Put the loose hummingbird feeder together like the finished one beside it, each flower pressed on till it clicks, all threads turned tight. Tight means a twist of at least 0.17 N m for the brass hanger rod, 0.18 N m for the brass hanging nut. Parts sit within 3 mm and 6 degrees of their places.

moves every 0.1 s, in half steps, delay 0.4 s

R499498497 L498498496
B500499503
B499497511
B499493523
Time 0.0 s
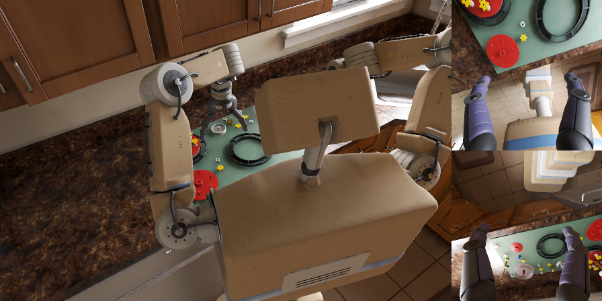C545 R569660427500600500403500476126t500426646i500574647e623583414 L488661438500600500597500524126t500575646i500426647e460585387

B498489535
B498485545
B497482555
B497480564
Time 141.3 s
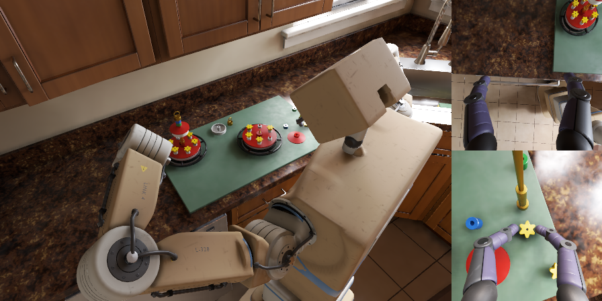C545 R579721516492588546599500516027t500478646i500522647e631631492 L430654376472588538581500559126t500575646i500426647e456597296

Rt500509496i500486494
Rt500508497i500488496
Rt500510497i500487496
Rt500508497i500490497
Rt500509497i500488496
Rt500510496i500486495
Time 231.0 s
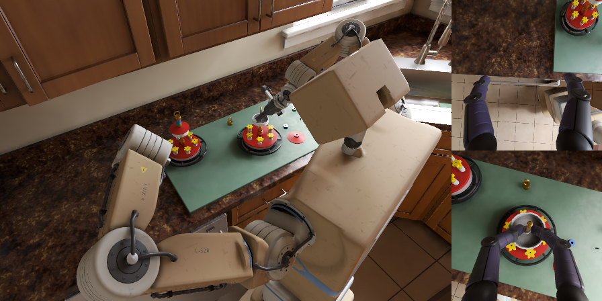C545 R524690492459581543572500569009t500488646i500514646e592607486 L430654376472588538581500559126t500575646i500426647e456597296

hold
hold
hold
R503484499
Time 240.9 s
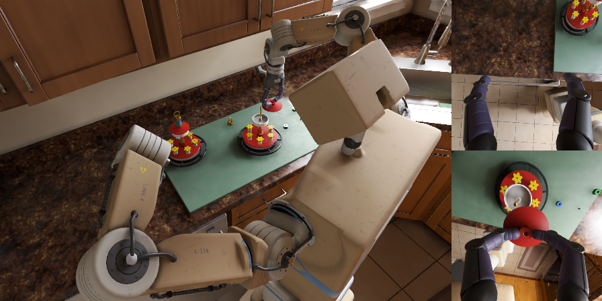C545 R534672490500600500572500570018t500481630i500516630e588593476 L430654376472588538581500559126t500575646i500426647e456597296

R491500504
R469502510
R453504514
R453502514
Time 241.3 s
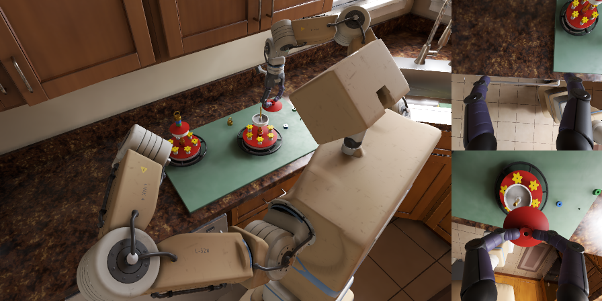C545 R534672490500600500572500570018t500481630i500516630e588593476 L430654376472588538581500559126t500575646i500426647e456597296

R466504510
R486508504
R500512500
R505512499
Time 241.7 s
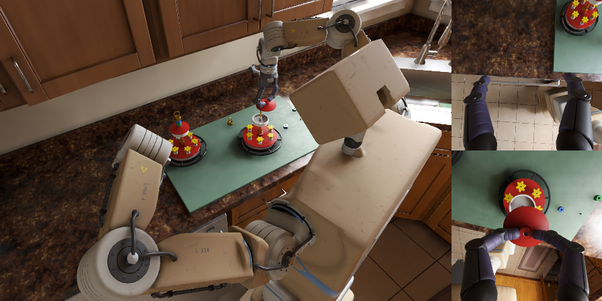C545 R526673492500600500572500570018t500481630i500516630e578595473 L430654376472588538581500559126t500575646i500426647e456597296

R505508499
R504504500
hold
hold
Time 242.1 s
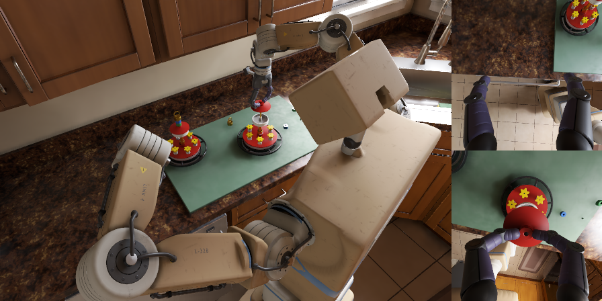C545 R524675493500600500572500570018t500481630i500516630e576596473 L430654376472588538581500559126t500575646i500426647e456597296

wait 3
R505498499
R507498500
hold
R504498500
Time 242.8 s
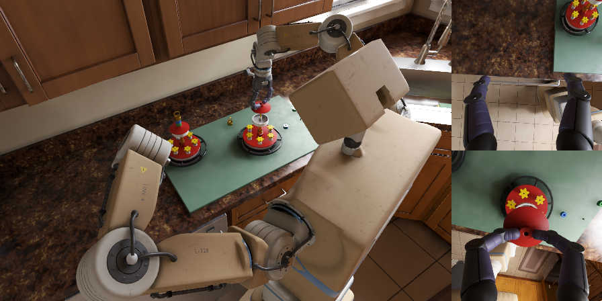C545 R524676493500600500572500570018t500481630i500516630e576597473 L430654376472588538581500559126t500575646i500426647e456598296

hold
R503504499
R504526498
R504550498
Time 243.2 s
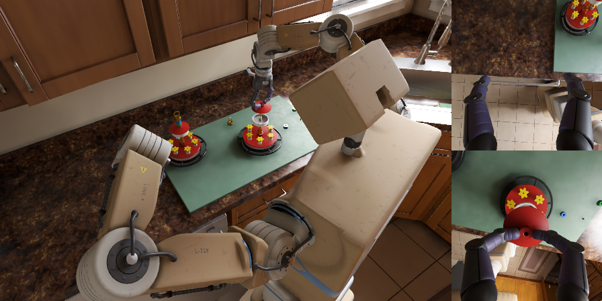C545 R524676493500600500572500570018t500481630i500516630e576597474 L430654376472588538581500559126t500575646i500426647e456598296

R503560499
R503554499
R504534498
hold
hold
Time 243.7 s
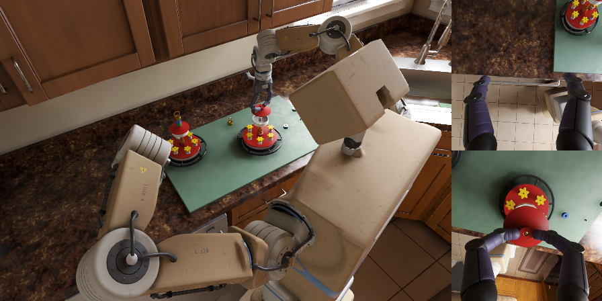C545 R524683493500600500572500570018t500481630i500516630e576601476 L430654376472588538581500559126t500575646i500426647e456598296

hold
Rt500505498i500492497
Rt500502499i500497499
Rt500499500i500501500
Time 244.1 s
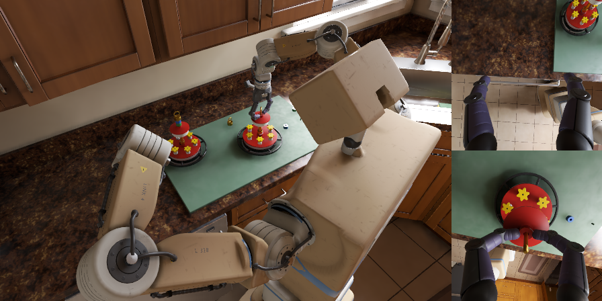C545 R524689493500600500572500570018t500481629i500516630e576604478 L430654376472588538581500559126t500575646i500426647e456598296

Rt500497500i500503500
Rt500494501i500505500
Rt500493501i500507500
hold
R504498500
Rt500500499i500501500
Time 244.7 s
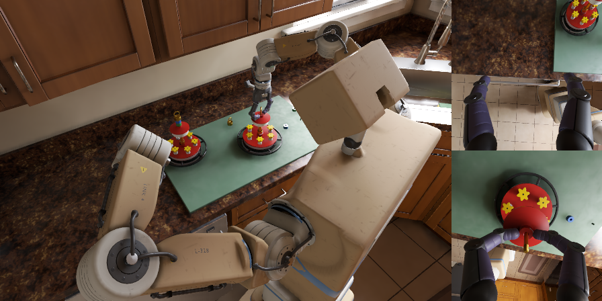C545 R524689493500600500572500570022t500479630i500518630e576604478 L430654376472588538581500559126t500575646i500426647e456598296

hold
Rt500502499
Rt500502500
hold
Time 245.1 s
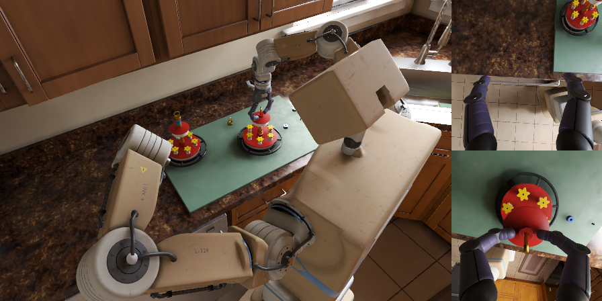C545 R524689493500600500572500570034t500473631i500524630e576604478 L430654376472588538581500559126t500575646i500426647e456598296

hold
R504476509502502501500i500498500
R505458524503502502500t500503499i500494498
R506462557508504507500t500501500i500498500
R513482589510506510500i500501500
R528510599514506512500e529526530
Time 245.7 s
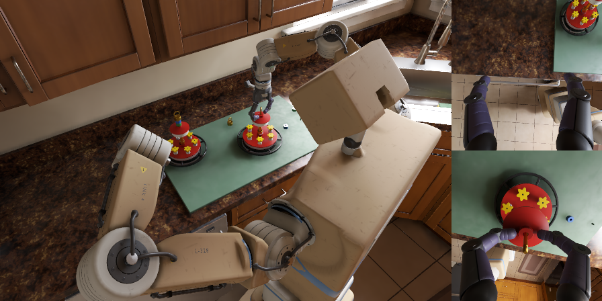C545 R524689493500600500572500570032t500475630i500524630e576604478 L430654376472588538581500559126t500575646i500426647e456598296

R544534595515506513500i500502501e548536544
R558552580516508512500e570546550
R567562569516508512500e579556551
R568566562516506512500e581562544
